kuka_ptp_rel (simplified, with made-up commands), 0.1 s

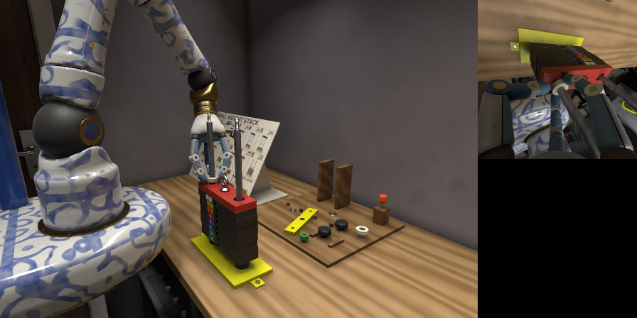R joints -33 16 -14 128 -20 56 144, 343 13 190, -17 -43 -89, -31 -83 46, 27, tips 0 -20 132, 20 8 151, -21 8 151. Torso joints 578. Base. Camera 21 -615 431, 52 81 -28, 84 -54 -3

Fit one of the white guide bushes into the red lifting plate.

PTP_REL {A1 0.03, A2 0.18, A3 -0.01, A4 0.10, A5 -0.02, A6 -0.28, A7 0.04}
GRIP(11.6)
